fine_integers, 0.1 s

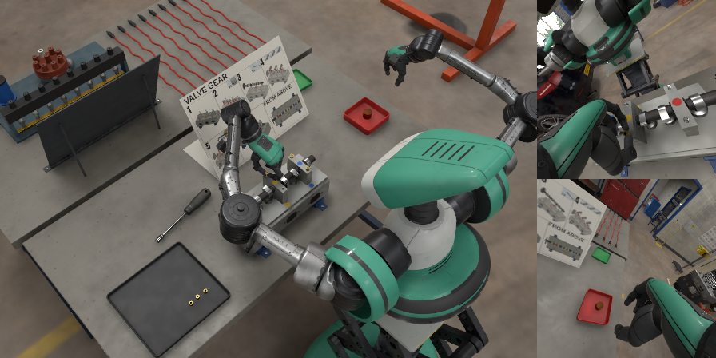R 472 -399 250, 0 0 -100, 97 -25 0, 23, tips 15 21 125, 15 73 125, 6 44 74, -10 40 66, -21 39 59. L 488 94 157, -1 0 -100, 94 35 0, 3, tips 19 -33 107, 20 -57 108, 7 -45 63, -10 -43 56, -22 -42 51. Base. Camera -263 698 1404, 47 -38 -80, -65 -76 -2
47197,-39943,25030,-24853,-19210,36,2281,1489,2057,12473,1504,7323,12514,580,4354,7426,-964,4016,6558,-2132,3893,5935,48756,9364,15675,-17880,-25757,3,283,1882,-3302,10699,2034,-5706,10782,658,-4463,6294,-1018,-4271,5594,-2192,-4177,5101,0,0,0

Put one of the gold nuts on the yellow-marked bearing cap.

47213,-39927,25024,-24852,-19211,40,2264,1496,2064,12474,1502,7336,12519,567,4364,7447,-967,4023,6509,-2068,3923,5957,48891,9397,15637,-13502,-28285,-36,699,1882,-2946,10700,2137,-6006,10786,657,-4466,6335,-1030,-4295,5562,-2129,-4092,5164,-4,13,2
